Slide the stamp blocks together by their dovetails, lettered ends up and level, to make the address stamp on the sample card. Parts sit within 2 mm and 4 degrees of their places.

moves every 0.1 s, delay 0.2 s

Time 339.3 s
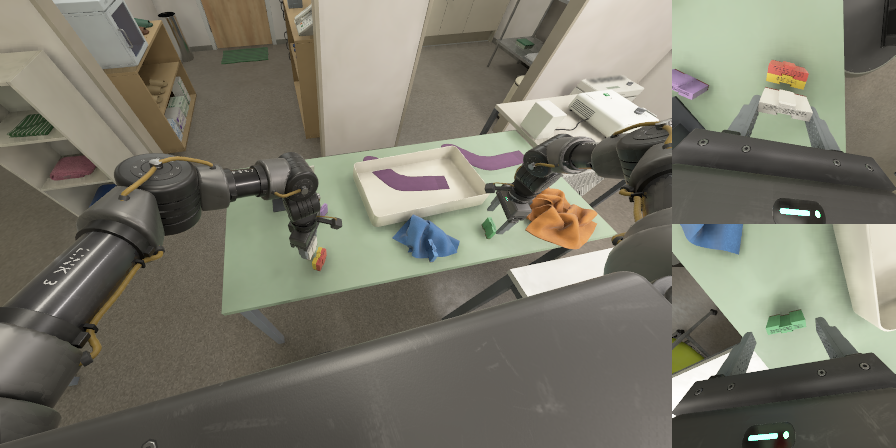C556 R635679367500600500504500600084e626568320 L480673340500600500468500405061e433578312 E486556

L500507501
L501510501
L501511501
L500509500
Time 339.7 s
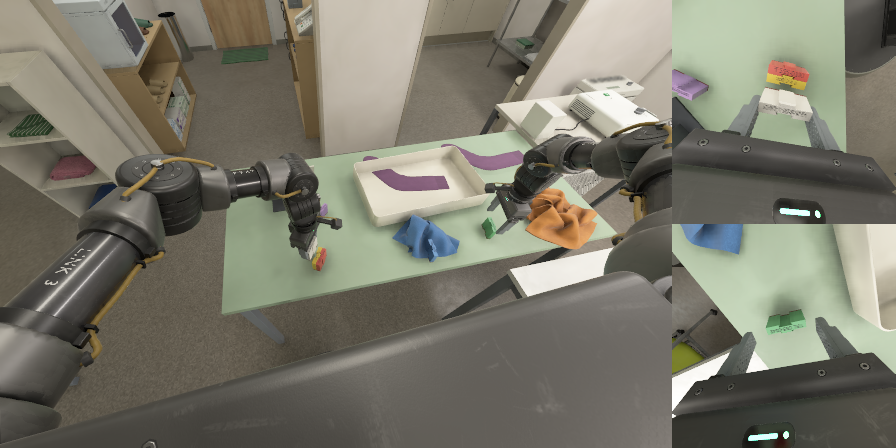C556 R635679367500600500504500600084e626568320 L480675340500600500468500405061e434579312 E486556

L500506500
L501504499
hold
L501502499
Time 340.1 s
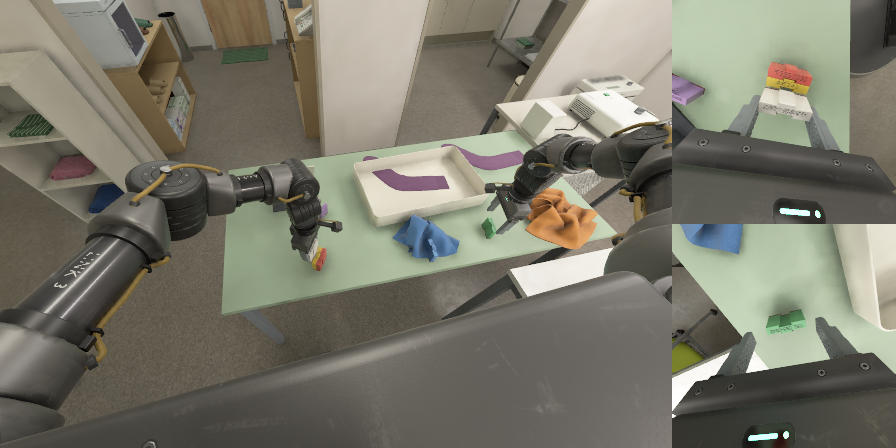C556 R635679367500600500504500600084e625568320 L480678340500600500468500405061e435581311 E486556

L501502500
L500503500
L500504500
L499504499
